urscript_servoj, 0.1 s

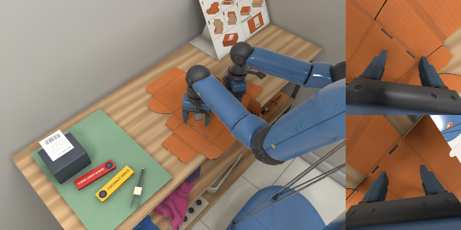R joints -21 9 87 2 -96 -34, 458 -60 52, -2 3 -100, -82 57 3, 68. L joints -15 13 79 2 -92 -43, 499 99 39, -1 -2 -100, 85 53 -2, 68. Torso joints 789. Base. Camera 94 630 890, 44 -45 -78, -72 -69 -1
servoj([-0.3743, 0.1504, 1.5213, 0.0314, -1.6801, -0.5918]) # right
rq_move(71) # right
servoj([-0.2574, 0.2284, 1.3765, 0.0275, -1.6109, -0.7552]) # left
rq_move(71) # left
set_torso([0.789])
set_base([0.000, 0.000, 0.0000])

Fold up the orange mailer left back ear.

servoj([-0.3557, 0.1717, 1.4756, 0.0132, -1.6501, -0.8658]) # right
servoj([-0.2085, 0.2688, 1.3205, 0.0381, -1.5950, -0.5250]) # left
set_base([0.000, 0.000, 0.0001])
